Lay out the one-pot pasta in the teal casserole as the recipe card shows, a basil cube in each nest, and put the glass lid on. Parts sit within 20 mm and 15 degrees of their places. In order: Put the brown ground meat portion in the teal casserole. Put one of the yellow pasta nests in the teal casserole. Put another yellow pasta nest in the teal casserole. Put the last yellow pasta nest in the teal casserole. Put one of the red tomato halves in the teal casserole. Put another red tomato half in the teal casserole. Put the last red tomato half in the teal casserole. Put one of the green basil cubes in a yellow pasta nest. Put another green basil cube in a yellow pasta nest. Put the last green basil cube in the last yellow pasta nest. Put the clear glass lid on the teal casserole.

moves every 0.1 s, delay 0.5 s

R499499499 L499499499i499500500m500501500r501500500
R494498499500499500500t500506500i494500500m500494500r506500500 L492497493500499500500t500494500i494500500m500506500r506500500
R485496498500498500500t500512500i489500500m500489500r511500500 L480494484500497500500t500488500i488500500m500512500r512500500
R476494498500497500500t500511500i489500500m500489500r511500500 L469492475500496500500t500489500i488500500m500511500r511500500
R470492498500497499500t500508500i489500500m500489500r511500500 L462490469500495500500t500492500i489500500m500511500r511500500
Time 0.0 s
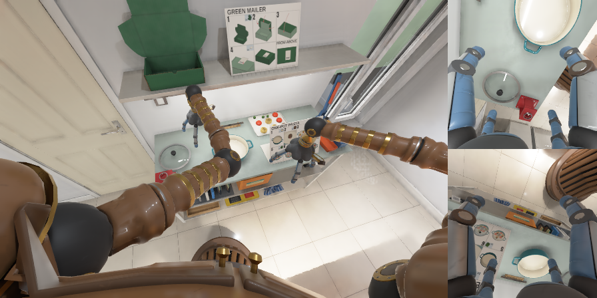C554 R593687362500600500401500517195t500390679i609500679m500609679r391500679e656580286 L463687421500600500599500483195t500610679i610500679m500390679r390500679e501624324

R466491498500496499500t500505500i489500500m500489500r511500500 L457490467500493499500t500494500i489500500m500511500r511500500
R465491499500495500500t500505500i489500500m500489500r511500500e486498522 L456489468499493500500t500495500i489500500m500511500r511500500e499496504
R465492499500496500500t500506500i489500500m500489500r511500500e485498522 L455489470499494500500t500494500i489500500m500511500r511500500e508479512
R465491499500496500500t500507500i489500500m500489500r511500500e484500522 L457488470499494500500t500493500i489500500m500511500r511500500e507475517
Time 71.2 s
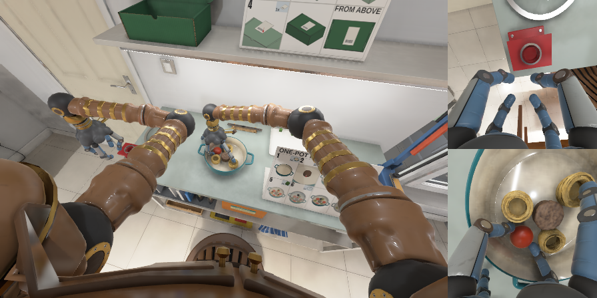C554 R490696391507599493429500429049t500465679i638500664m500534679r363500664e567590341 L357660367500600500594500535054t500537679i536500679m500464679r464500679e459604355

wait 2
Rm500499499
Rt500501500m500499500
Rt500499500m500501500
Rt500498500m500502500
Rt500497500m500502500
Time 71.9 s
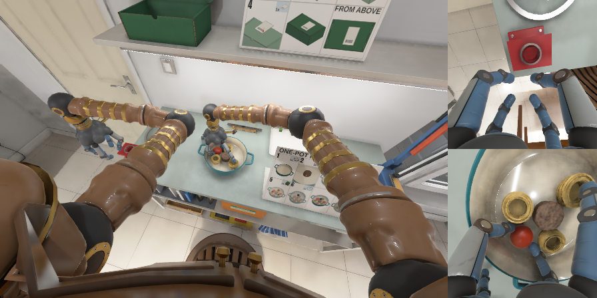C554 R490696392507599493429500429049t500465679i638500664m500534679r363500664e567590341 L357660367500600500594500535054t500537679i536500679m500464679r464500679e459604355

Rt500497500m500503500
Ri504500497m500503500r496500497
Ri506500495r494500495
Ri506500495r493500495
Ri505500496r495500496
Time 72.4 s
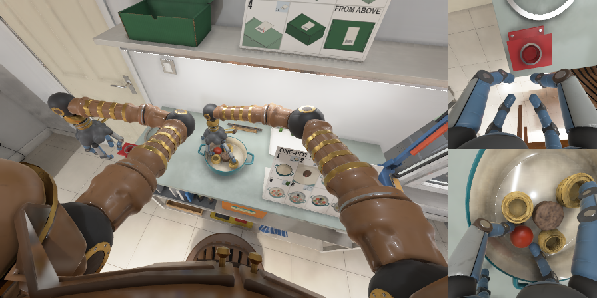C554 R490696392507599493429500429053t500463679i638500664m500536679r363500664e567590341 L357660367500600500594500535054t500537679i536500679m500464679r464500679e459605355

R501490498
R501476499
R506464500500503500500r496500496e508480504
R515457501500508500500r495500496e518475503
R529461504500515500500e528482500
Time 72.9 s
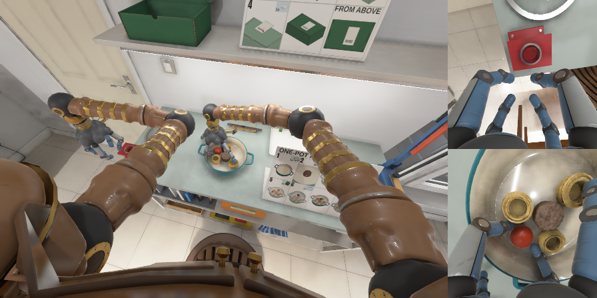C554 R490696392507599493429500429058t500461679i643500660m500539679r357500660e567590341 L357660367500600500594500535054t500537679i536500679m500464679r464500679e459605355

R543476507500522501500e539490495
R552490509501527501500r499500499e541496493
R555497509501529501500e540500491
R554499509501529501500e539504488
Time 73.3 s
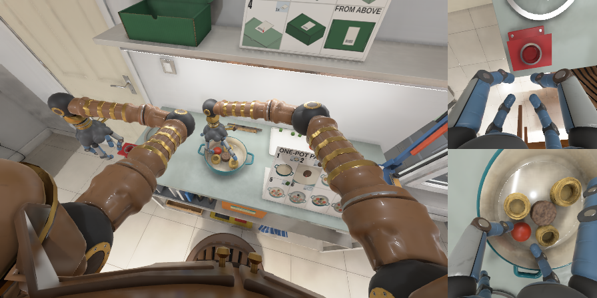C554 R491687391507599493428500431058t500461679i646500658m500539679r358500661e571585342 L357660367500600500594500535054t500537679i536500679m500464679r464500679e459604355

R554499509501528500500e536504487
R554499508501528500500e535501486
R554499508501528500500e533502485
R554499508501528500500e530502485
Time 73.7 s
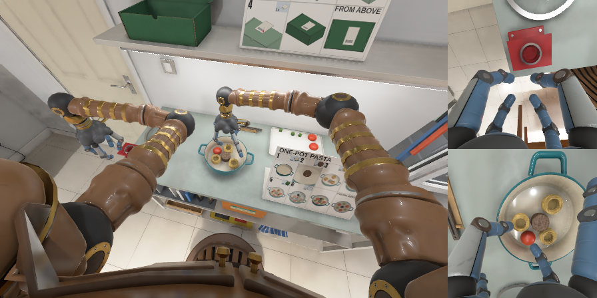C554 R505675394504600493413500451058t500461679i646500658m500539679r354500657e588578341 L357660367500600500594500535054t500537679i536500679m500464679r464500679e460605356

R554499508502527499500e528501485
R554499507502526499500e526501485
R554499506501526499500e524500485
R554499504501523499500e522501485
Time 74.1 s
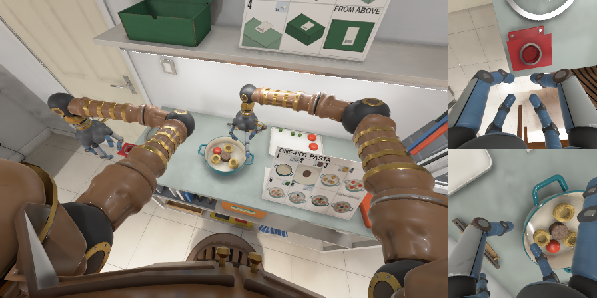C554 R531675399500600494400500500058t500461679i646500658m500539679r354500657e606578334 L357660367500600500594500535054t500537679i536500679m500464679r464500679e459605355

R554500502501519499500e523502482
R554501499501515500500e521501484
R554503496500512500500e520503483
R553503495501510499500e519503483
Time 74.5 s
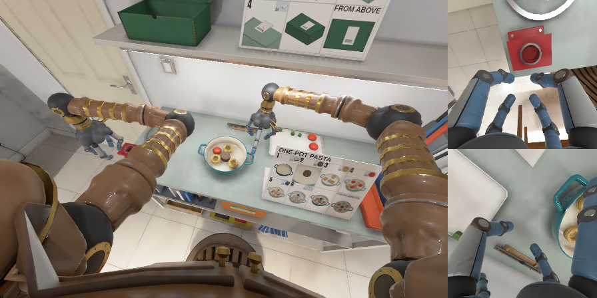C554 R555675403499600497409500541058t500461679i646500658m500539679r354500657e620578326 L357660367500600500594500535054t500537679i536500679m500464679r464500679e459604355

R553504495501509499500e517503484
R553504495500508499500e515503484
R554504495500508499500e513505485
R553505495500509499500e511505486
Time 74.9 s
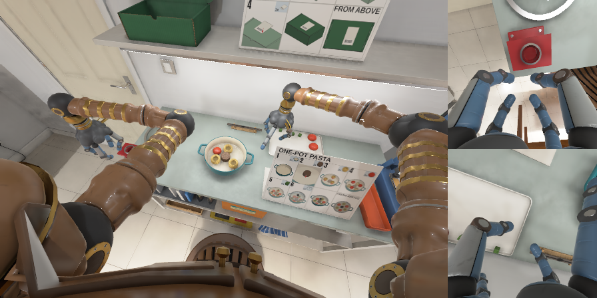C554 R576675404499600498424500565058t500461679i646500658m500539679r354500657e632578317 L357660367500600500594500535054t500537679i536500679m500464679r464500679e459605355

R553505495501509499500e510506487
R552505495501509499500e508505489
R552505495500509499500e505505492
R545504496500507499500e502505496
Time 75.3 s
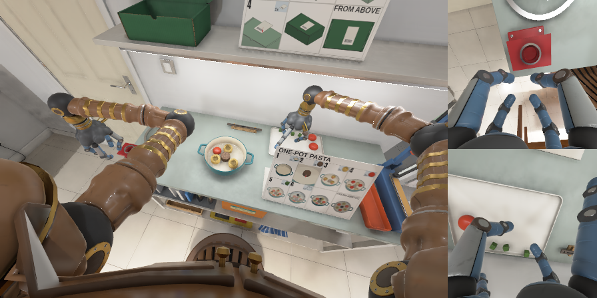C554 R603677402499600499436500577058t500461679i646500658m500539679r354500657e641578308 L357660367500600500594500535054t500537679i536500679m500464679r464500679e458604356

R536503496501506499500e502503497
R522501497501504499500
R509499498
hold
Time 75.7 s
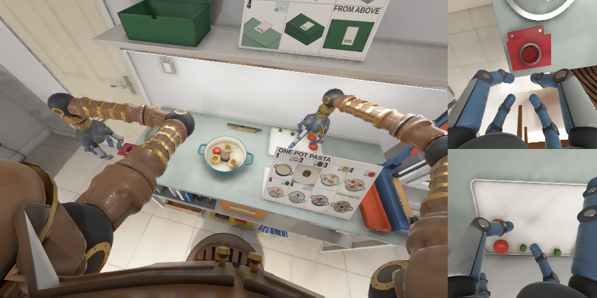C554 R624680400499600500446500584058t500461679i646500658m500539679r354500657e647580301 L357660367500600500594500535054t500537679i536500679m500464679r464500679e458604356

hold
hold
hold
R499499499
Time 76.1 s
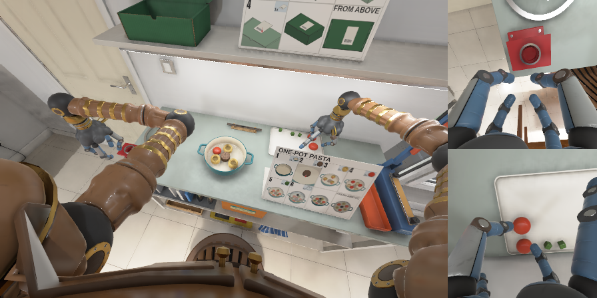C554 R643682398500600500456500590058t500461679i646500658m500539679r354500657e649581298 L357660367500600500594500535054t500537679i536500679m500464679r464500679e458605356

R498499499
hold
hold
hold
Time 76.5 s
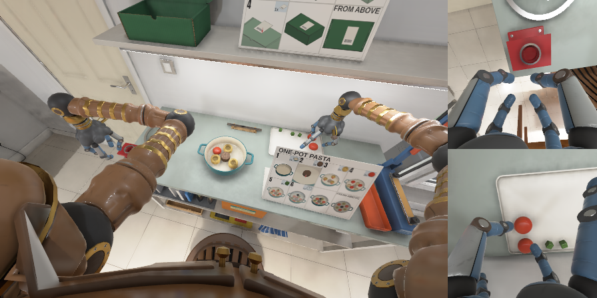C554 R643682398500600500456500590058t500461679i646500658m500539679r354500657e649581298 L357660367500600500594500535054t500537679i536500679m500464679r464500679e458604356

R499512499t500498500m500502500
R499525500
R498528500
R499522500
R499516498
R499509498
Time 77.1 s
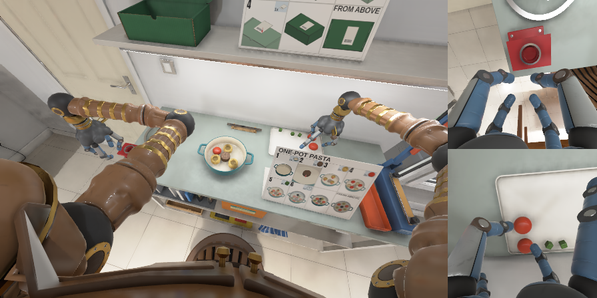C554 R643682398500600500456500590058t500461679i646500658m500539679r354500657e649581298 L357660367500600500594500535054t500537679i536500679m500464679r464500679e458605356

R499504498
hold
hold
hold
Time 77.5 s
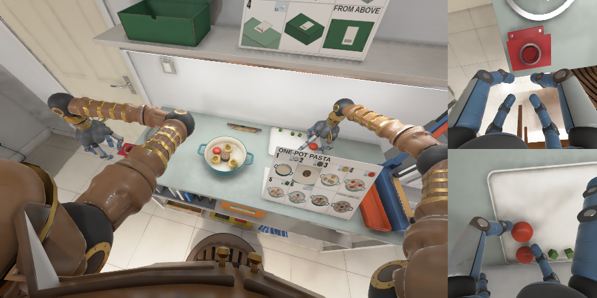C554 R643693399500600500456500590062t500459679i646500658m500541679r354500657e646588299 L357660367500600500594500535054t500537679i536500679m500464679r464500679e458605355

Rt500506500m500493500
Rt500512500m500488500
Rt500513500m500487500
Rt500501499m500498499
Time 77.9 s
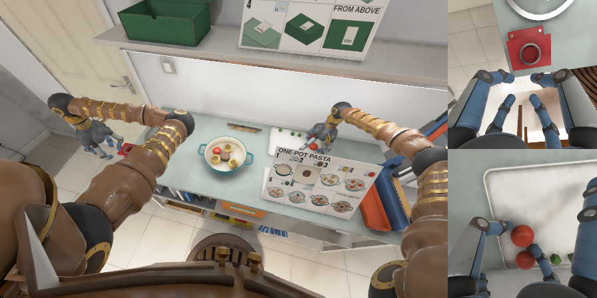C554 R643696399500600500456500590062t500459679i646500658m500541679r354500657e645590300 L357660367500600500594500535054t500537679i536500679m500464679r464500679e458604356

Rt500500498i498500502m500497497r503500503
Ri497500503r505500504
R499496499t500505499i496500503m500494498e496498507
R499490499m500495499r503500502e498493505
R499482499i498500502r504500503
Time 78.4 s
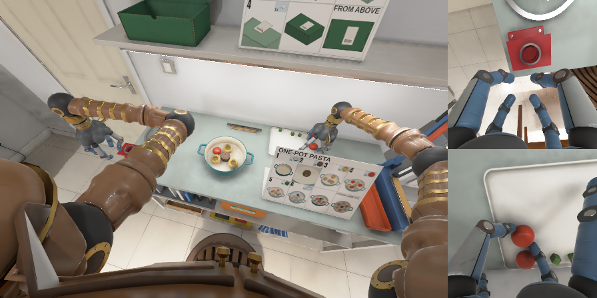C554 R643696399500600500456500590048t500467681i646500658m500535681r354500657e645590300 L357660367500600500594500535054t500537679i536500679m500464679r464500679e458605356

R499476499i496500503m500494498r504500503
R500474499
R499475499i498500501
R499481499i499500501
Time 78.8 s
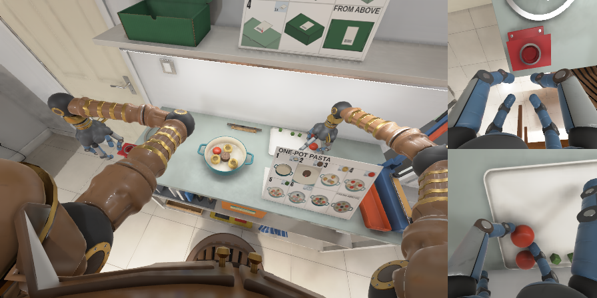C554 R643696399500600500456500590049t500465679i642500661m500534679r359500661e645589300 L357660367500600500594500535054t500537679i536500679m500464679r464500679e458605355

R499491499
hold
hold
hold
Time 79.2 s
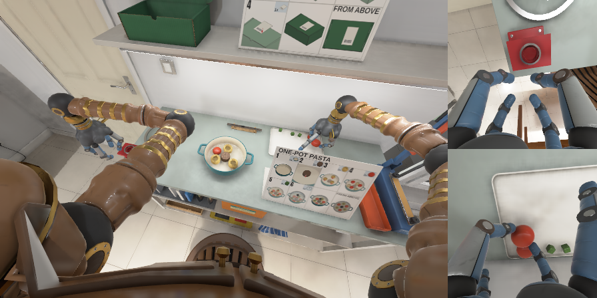C554 R643686399500600500456500590048t500467680i637500665m500534680r363500664e648585298 L357660367500600500594500535054t500537679i536500679m500464679r464500679e458605356

R486494499e496496507
R471490500500501500500e495494508
R459486500499502501500e493493510
R453485500499502501500
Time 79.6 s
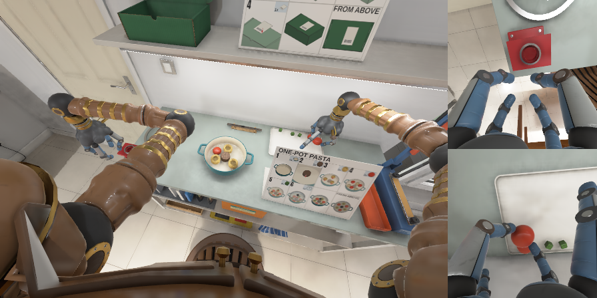C554 R643683399500600500456500590048t500467680i637500665m500534680r363500664e649582298 L357660367500600500594500535054t500537679i536500679m500464679r464500679e458605356

R450485501499502501500
R450486501499502502500e488496515
R450487500500502502500e487496517
R449489500500502501500e485497518
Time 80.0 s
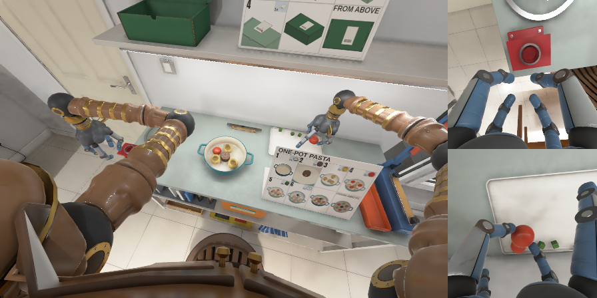C554 R634680399500600500457500590048t500467680i637500665m500534680r363500664e648580299 L357660367500600500594500535054t500537679i536500679m500464679r464500679e458604356

R449491500499502501500e483500518
R449494500499502502500e482503518
R449497499499502502500e480505519
R449498497499502502500e480505518
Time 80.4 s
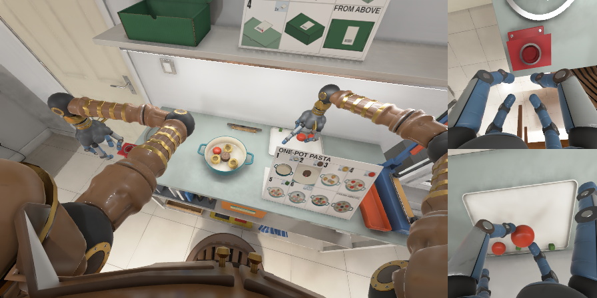C554 R613674400498600499460500592048t500467680i637500665m500534680r363500664e646577303 L357660367500600500594500535054t500537679i536500679m500464679r464500679e458604356

R449499492500502502500e482504516
R450500488500502502500e484506513
R451501486500502502500e483505514
R452502485499502502500
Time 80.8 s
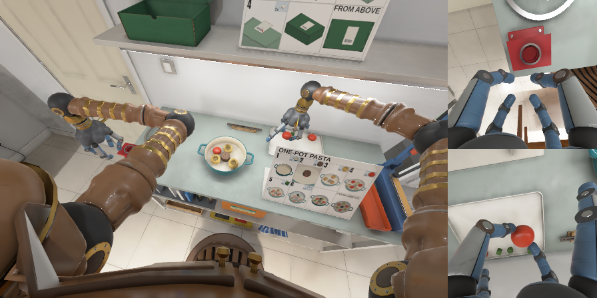C554 R593671401497600499463500593048t500467680i637500665m500534680r363500664e640576310 L357660367500600500594500535054t500537679i536500679m500464679r464500679e458604356

R452502484499502502500
R451503484500502502500
R451504484500502502500e478506515
R452503484500502501500
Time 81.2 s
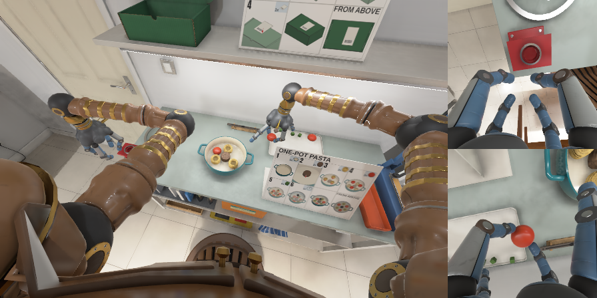C554 R568672397494600498467500594048t500467680i637500665m500534680r363500664e633577316 L357660367500600500594500535054t500537679i536500679m500464679r464500679e459605355

R453502484500502501500
R455503484499502502500
R463502488e478507511
R473502491500501502500e484503508
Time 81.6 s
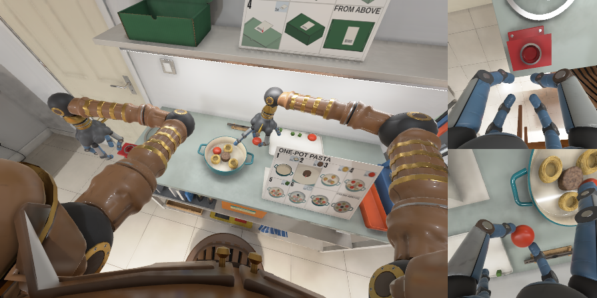C554 R546673391492600498470500595048t500467680i637500665m500534680r363500664e626580321 L357660367500600500594500535054t500537679i536500679m500464679r464500679e459604355

R487501494e490503505
Re497503501
hold
hold
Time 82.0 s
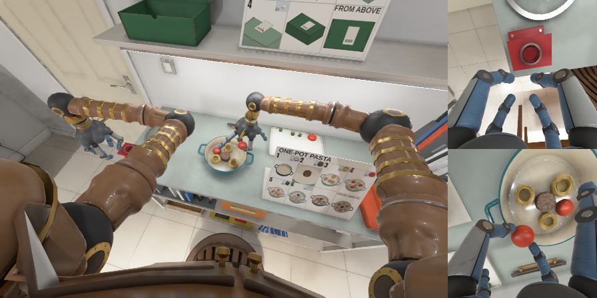C554 R525675385491600497473501596048t500467680i637500665m500534680r363500664e617582328 L357660367500600500594500535054t500537679i536500679m500464679r464500679e459604356

hold
hold
hold
R502499499
